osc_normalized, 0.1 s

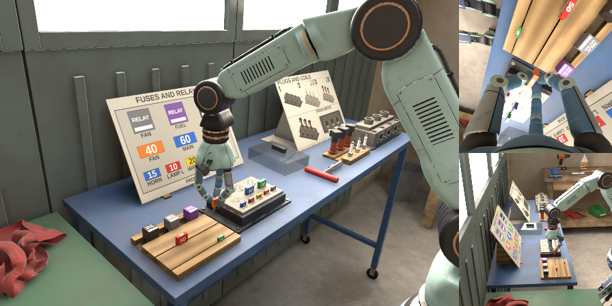R 472 17 86, -3 0 -100, 96 -26 -3, 4, tips 0 -14 146, 5 6 144, -6 6 144. Base. Camera 107 652 507, 43 -82 -38, -88 -48 4

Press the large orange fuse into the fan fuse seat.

[-0.011, -0.114, 0.016, 0.000, 0.000, 0.000, 0.84, 0.000, 0.000, 0.000, 0.000, 0.000, 0.000, 0.000, 0.000, 0.000, 0.000, 0.000, 0.000]
